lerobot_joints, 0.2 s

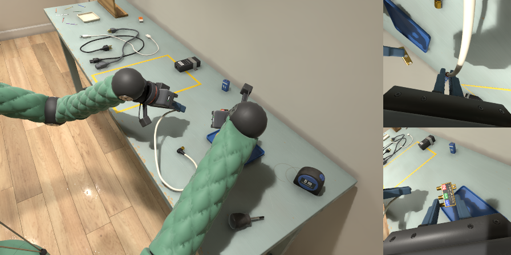R joints 54 21 -36 82 -103 79 -30, 948 -44 92, 19 72 -67, 93 -34 -10, 37. L joints 41 18 -38 112 6 -96 76, 849 75 78, 75 6 -66, -42 82 -40, 10. Torso joints 563. Camera 602 -549 631, 31 66 -69, 92 -39 4
{"right_j1.pos": 54.3, "right_j2.pos": 21.5, "right_j3.pos": -35.9, "right_j4.pos": 82.2, "right_j5.pos": -103.3, "right_j6.pos": 79.0, "right_j7.pos": -29.8, "right_grip.pos": 34, "left_j1.pos": 40.9, "left_j2.pos": 18.1, "left_j3.pos": -38.1, "left_j4.pos": 111.8, "left_j5.pos": 6.1, "left_j6.pos": -96.2, "left_j7.pos": 76.4, "left_grip.pos": 10, "t1.pos": 562.6}

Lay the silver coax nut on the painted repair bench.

{"right_j1.pos": 55.8, "right_j2.pos": 23.7, "right_j3.pos": -39.8, "right_j4.pos": 84.7, "right_j5.pos": -113.1, "right_j6.pos": 80.2, "right_j7.pos": -19.5, "right_grip.pos": 0, "left_j1.pos": 45.3, "left_j2.pos": 19.2, "left_j3.pos": -44.0, "left_j4.pos": 108.0, "left_j5.pos": 7.6, "left_j6.pos": -105.1, "left_j7.pos": 67.8, "left_grip.pos": 7, "t1.pos": 561.3}
